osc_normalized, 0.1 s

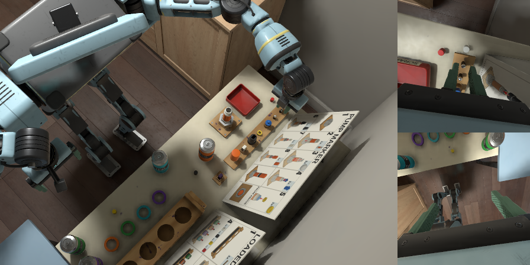R 333 -276 281, 0 0 -100, 0 -100 0, 110. L 636 402 47, 1 0 -100, 100 -4 1, 22. Base. Camera 765 -255 1328, -21 28 -94, 74 67 3

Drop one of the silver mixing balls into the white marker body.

[0.000, 0.000, 0.000, 0.000, 0.000, 0.000, -1.00, -0.001, 0.000, -0.027, 0.000, 0.000, 0.000, 0.60, 0.000, 0.000, 0.000]
